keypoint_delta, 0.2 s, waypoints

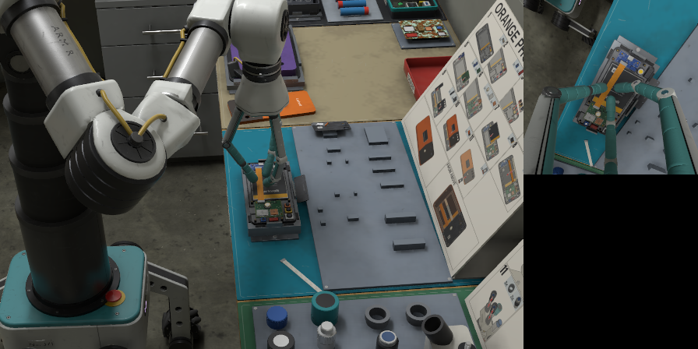R -2 915 1151, 0 100 0, 100 0 7, 13, tips 0 -13 200, 11 7 199, -11 7 200. Base. Camera 958, 0 62 78, 100 0 0

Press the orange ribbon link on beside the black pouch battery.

R499500499486498498494502498t500499500i500500500m500500500 B500500500
